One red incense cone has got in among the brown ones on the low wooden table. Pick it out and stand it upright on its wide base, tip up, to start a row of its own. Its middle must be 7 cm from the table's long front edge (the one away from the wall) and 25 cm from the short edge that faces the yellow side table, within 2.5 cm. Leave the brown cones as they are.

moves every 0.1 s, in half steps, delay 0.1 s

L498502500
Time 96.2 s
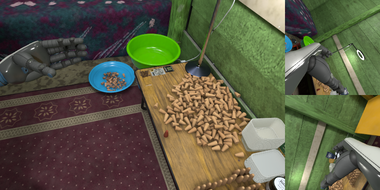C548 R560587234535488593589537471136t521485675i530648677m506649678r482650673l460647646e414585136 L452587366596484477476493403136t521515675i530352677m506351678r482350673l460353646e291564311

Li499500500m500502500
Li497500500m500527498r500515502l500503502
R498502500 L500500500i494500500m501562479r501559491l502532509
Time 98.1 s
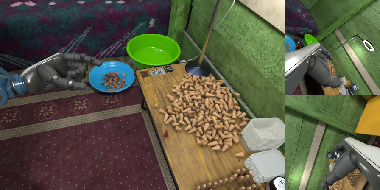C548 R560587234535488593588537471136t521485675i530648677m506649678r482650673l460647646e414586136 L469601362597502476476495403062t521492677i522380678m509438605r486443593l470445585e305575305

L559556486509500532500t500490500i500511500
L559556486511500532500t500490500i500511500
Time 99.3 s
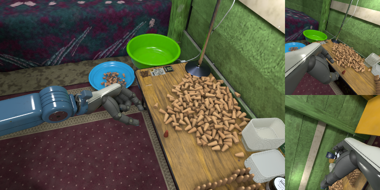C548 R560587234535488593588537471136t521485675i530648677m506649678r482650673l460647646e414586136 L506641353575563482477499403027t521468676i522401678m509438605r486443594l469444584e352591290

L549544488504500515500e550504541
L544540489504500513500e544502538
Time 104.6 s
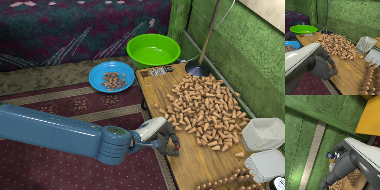C548 R560587234535488593589537471136t521485675i530648677m506649678r482650673l460647646e414585136 L540656332566574485477500403001t521452676i523421679m509438594r486442583l469441575e385587323

L505482497e504496511
L502494500e501498506
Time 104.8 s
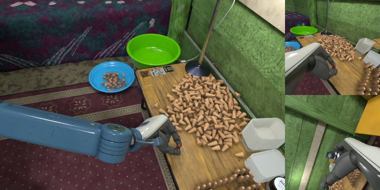C548 R560587234535488593589537471136t521485675i530648677m506649678r482650673l460647646e414585136 L541653331566574485477500403001t521452676i523421678m509437592r486441582l469442574e385587323

L500500500
hold
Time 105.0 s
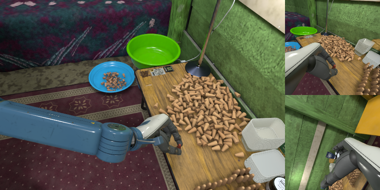C548 R560587234535488593589537471136t521485675i530648677m506649678r482650673l460647646e414585136 L541652331566574485477500403001t521452676i523421678m509437592r486440582l469442574e385587324

L500500500
L510500490500502500500
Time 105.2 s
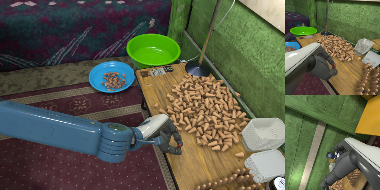C548 R560587234535488593589537471136t521485675i530648677m506649678r482650673l460647646e414586136 L541652331566574484477500403001t521452676i523421678m509437592r486440582l469442574e385587324

L522500479
L532506469498504500500
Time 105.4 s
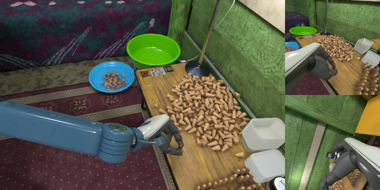C548 R560587234535488593588537471136t521485675i530648677m506649678r482650673l460647646e414586136 L543652329565574484476500403001t521452676i523421678m509437592r486440582l469442574e386587324

L532516465498506500500
L527528472500506498500
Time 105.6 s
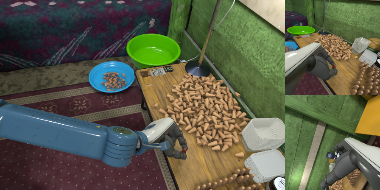C548 R560587234535488593588537471136t521485675i530648677m506649678r482650673l460647646e414586136 L546653326565574482474499403001t521452676i523421678m509437592r486440582l469442574e389587322

L515538482500504498500
L506538491
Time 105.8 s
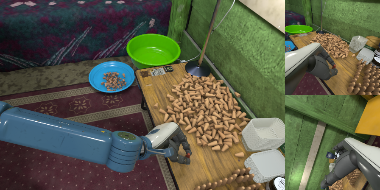C548 R560587234535488593588537471136t521485675i530648677m506649678r482650673l460647646e414586136 L549656323565574481473500404001t521452676i523421678m509437592r486440582l469442574e392586320

L501532496500502500500e513498496
L498524498e510498502
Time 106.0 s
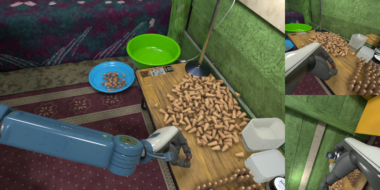C548 R560587234535488593588537471136t521485675i530648677m506649678r482650673l460647646e414586136 L549660322565573481472500404001t521452676i523421678m509437592r486440582l469442574e394586318

L500516500
hold
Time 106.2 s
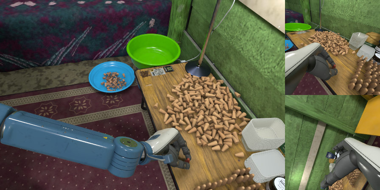C548 R560587234535488593588537471136t521485675i530648677m506649678r482650673l460647646e414586136 L549662322565573480471500404001t521452676i523421678m509437592r486440582l469442574e395586318

hold
hold
L498502500
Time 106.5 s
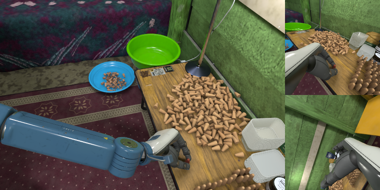C548 R560587234535488593588537471136t521485675i530648677m506649678r482650673l460647646e414586136 L549662322565573480471500404001t521452676i523421678m509437592r486440582l469442574e395586318

hold
L498502500
L498502500
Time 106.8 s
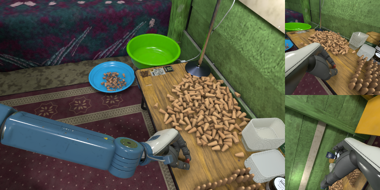C548 R560587234535488593588537471136t521485675i530648677m506649678r482650673l460647646e414586136 L549662322565573480471500404001t521452676i523421678m509437592r486440582l469442574e395586318

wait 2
L498502500t501497499i500503499
L496504501t500501500i500501500
Li500499500
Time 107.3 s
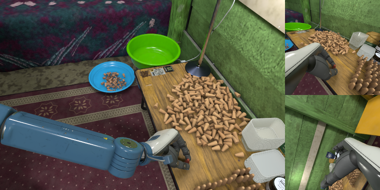C548 R560587234535488593588537471136t521485675i530648677m506649678r482650673l460647646e414586136 L549662322565573480471500404002t521452676i523420678m509437592r486440582l469442574e395586318

hold
Lt499500500i500499500
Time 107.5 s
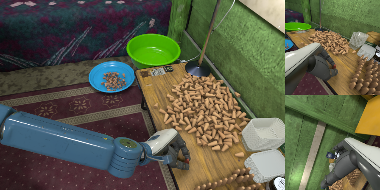C548 R560587234535488593588537471136t521485675i530648677m506649678r482650673l460647646e414586136 L549663322565573480471500404003t522453677i523420679m509437592r486440582l469442574e395586318

L500500500t500501500i500498500
L496498501t500505500i499494500m500500501r500500501l500500501
L491494503t500509499i498488499m500500503r500502506l500500503
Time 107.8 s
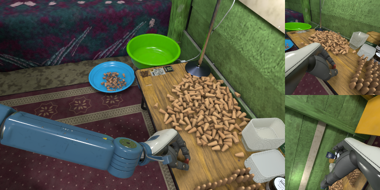C548 R560587234535488593588537471136t521485675i530648677m506649678r482650673l460647646e414586136 L549663322565573480471500404004t521454677i523419679m509437592r486440582l469442574e395586318

L483488505t500510500i498487500m500504506r500502506l500500505
L477482506t500510500i499488500m500501510r499500505l501502506
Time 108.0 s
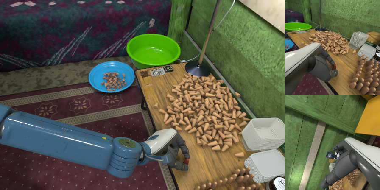C548 R560587234535488593588537471136t521485675i530648677m506649678r482650673l460647646e414586136 L548662323565574480471500404012t521458676i522413678m509437593r486441584l469442576e393586318

L468478511t500510500i500490500r499499504l501501504
L463472512t500510500i500490500m500498505r500500503
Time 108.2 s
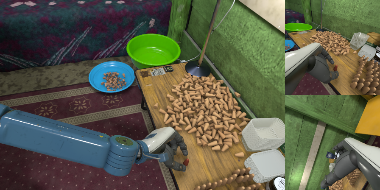C548 R560587234535488593589537471136t521485675i530648677m506649678r482650673l460647646e414586136 L546660323565574480471500404021t521465676i521404678m509440599r486442588l469442580e391587320

L457466513t500510500i500491500m500499503r500500503l500500502
L451460514t500505500r500501502e446498533
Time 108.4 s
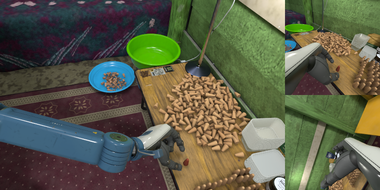C548 R560587234535488593589537471136t521485675i530648677m506649678r482650673l460647646e414586136 L542658324565574481472500404032t521471676i522398678m509438603r486442591l469443581e386587321

L447456515r500501502e441496539
L446452517t500499500l501501501e441494537
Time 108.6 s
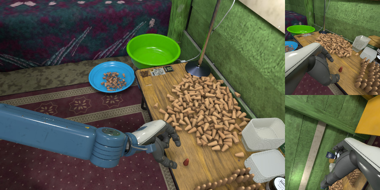C548 R560587234535488593589537471136t521485675i530648677m506649678r482650673l460647646e414585136 L537653326565574481472500404040t521476676i522393678m509438605r486442592l469443583e380587324

L451456514e446494531
L460462511r500500501l501501501e457494527
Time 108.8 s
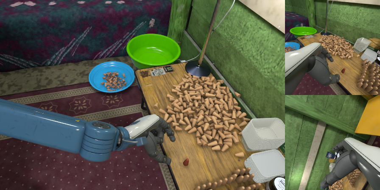C548 R560587234535488593589537471136t521485675i530648677m506649678r482650673l460647646e414585136 L531649328565574481472500404040t521476676i522392678m509438605r486443593l469443583e374587328

L468474509e468494521
L479480506e477494516
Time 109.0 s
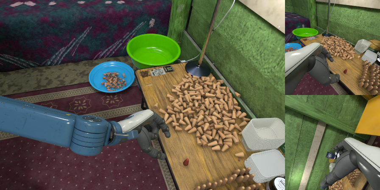C548 R560587234535488593589537471136t521485675i530648677m506649678r482650673l460647646e414585136 L527644329565574481472500404039t521476676i522392678m509438605r486443594l470444584e369586331

L487490504
hold
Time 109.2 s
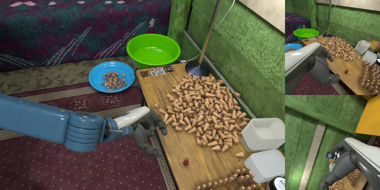C548 R560587234535488593589537471136t521485675i530648677m506649678r482650673l460647646e414585136 L524642330565574481471500404039t521476676i522392678m509438605r486443594l470444584e366586333

L500500500
hold
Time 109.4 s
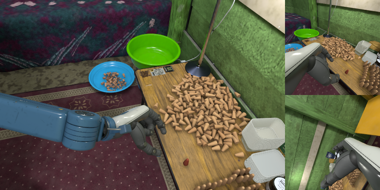C548 R560587234535488593589537471136t521485675i530648677m506649678r482650673l460647646e414585136 L524642330565573480471500404039t521476676i522392678m509438605r486443594l470444584e366585333

L500500500
hold
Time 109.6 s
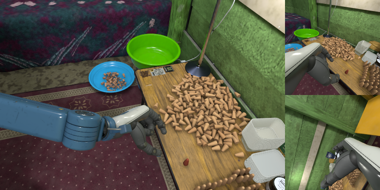C548 R560587234535488593589537471136t521485675i530648677m506649678r482650673l460647646e414585136 L524641330565573480471500404039t521476676i522392678m509438605r486443594l470444584e366585333

L500500502
hold
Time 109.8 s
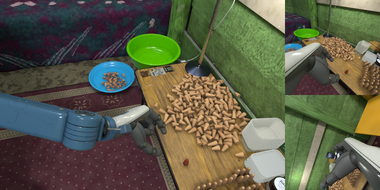C548 R560587234535488593589537471136t521485675i530648677m506649678r482650673l460647646e414585136 L524641330565573480471500404039t521476676i522392678m509438605r486443594l470444584e366585333

hold
L500500500
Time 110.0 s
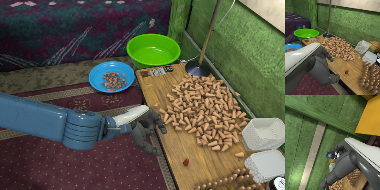C548 R560587234535488593588537471136t521485675i530648677m506649678r482650673l460647646e414585136 L524641330565573480471500404039t521476676i522392678m509438605r486443594l470444584e366585333

hold
hold
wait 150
done
